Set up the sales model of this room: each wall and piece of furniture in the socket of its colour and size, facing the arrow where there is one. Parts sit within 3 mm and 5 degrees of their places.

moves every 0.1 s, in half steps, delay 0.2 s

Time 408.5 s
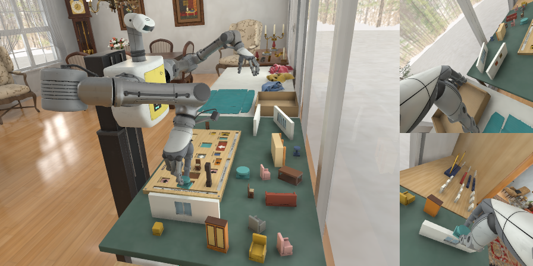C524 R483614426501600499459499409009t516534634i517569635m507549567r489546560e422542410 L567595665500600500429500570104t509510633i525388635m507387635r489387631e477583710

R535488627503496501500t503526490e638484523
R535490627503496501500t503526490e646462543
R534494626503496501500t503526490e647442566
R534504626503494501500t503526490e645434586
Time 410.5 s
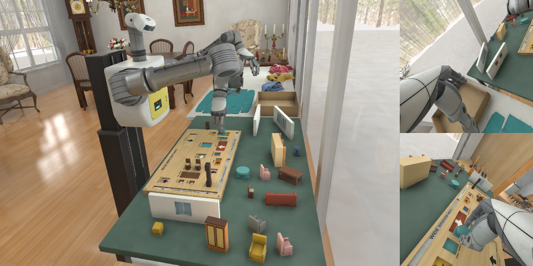C524 R519637551499600497473497404009t516534634i517569635m507549567r489546560e519549505 L567595665500600500429500570104t509510633i525388635m507387635r489387631e477583710

R498514501502498499500t504526490
Rt504526491
Rt504525491
Rt504525491
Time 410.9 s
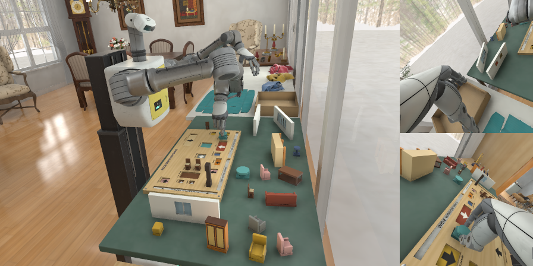C524 R520641553500600498474498403009t516534634i517570635m507549567r489546560e520551507 L567595665500600500429500570104t509510633i525388635m506387635r489387631e477583710

R500500500502500499500t504526490
R501502502502498499500t504526490
R501506502503498501500t504526490
R500508500t504526490
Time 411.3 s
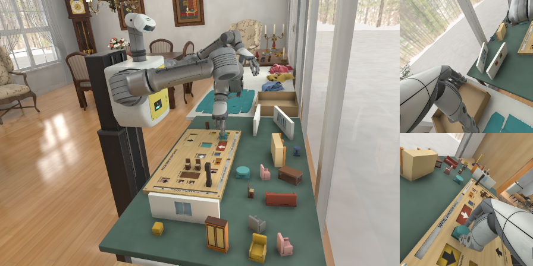C524 R520641553500600499475499403009t516534634i517569635m507549567r489546560e520552507 L567595665500600500429500570104t509510633i525388635m507387635r489387631e477583710

R499506498t504526490
R497502499t504525491
Rt504525491
hold
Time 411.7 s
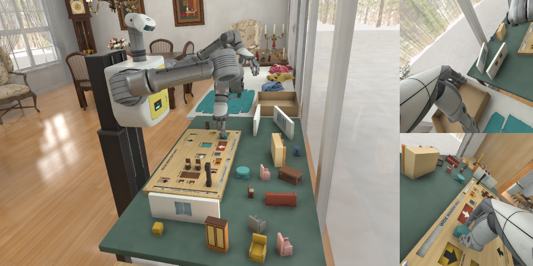C524 R520642553499600500475499403009t516534634i517570635m507549567r489546560e520553507 L567595665500600500429500570104t509510633i525388635m507387635r489387631e477583710

hold
R497500499
R497506499
R497506499
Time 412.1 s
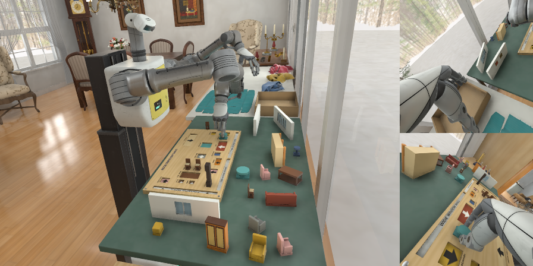C524 R520643553499600499475499403009t516534634i517570635m507549567r489546560e520553507 L567595665500600500429500570104t509510633i525388635m507387635r489387631e477583710

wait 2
Rt503519493i503480493
Rt501507498i501493498
Rt500499500i500501500
hold
Rt500499500
Ri500501500
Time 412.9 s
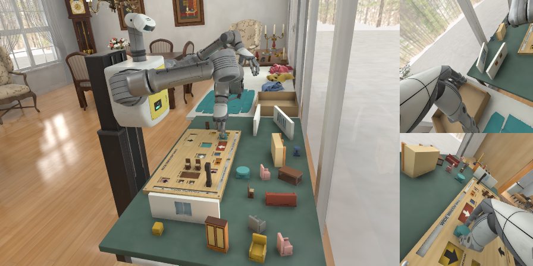C524 R520644553499600499475499403012t516532634i517572635m507549567r489546560e520553507 L567595665500600500429500570104t509510633i525388635m507387635r489387631e477583710

Rt500498500i500502500
R497496499t499496500i500504500
R498480501i500503500
R497464503500502500500t499496500m500499505r500498505
R490454514500514500500i499500500m500499506
R483454531500528500500m500500506r500499506
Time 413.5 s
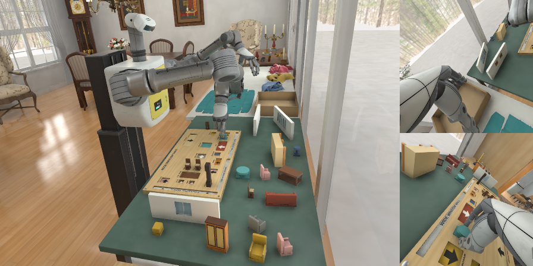C524 R520641553499600499475499403018t515528634i517576635m507548568r489546560e520551506 L567595665500600500429500570104t509510633i525388635m507387635r489387631e477583710

R473468553499546498500m499500507r500499506
R466484570501562497500m499500506r500499506
R463494579502572499500m500500502
R461498582503574501500m500500502
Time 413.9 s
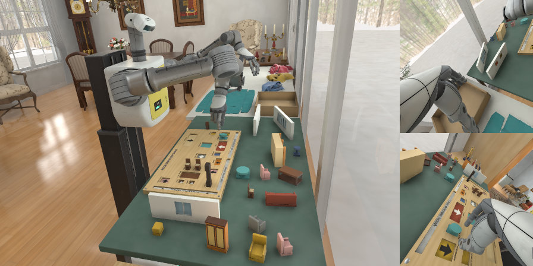C524 R516633562500600499451499413019t515526634i516576635m507547577r489544569e519552512 L567595665500600500429500570104t509510633i525388635m507387635r489387631e477583710

R460502584502574499500m500500502
R458502585502574499500
R459506581502572499500
R464510572504566499500
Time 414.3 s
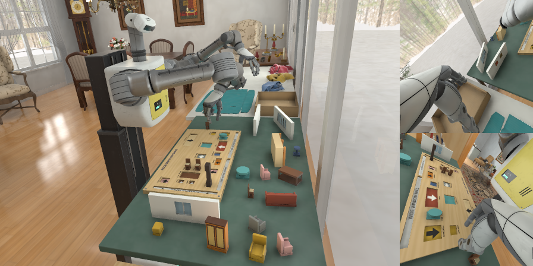C524 R508633580500600499413500451019t515526634i516576635m507547579r489543571e519558518 L567595665500600500429500570104t509510633i525388635m506387635r489387631e477583710

R473514553504548499500
R481516533503530501500
R490510514503516501500
R495504504
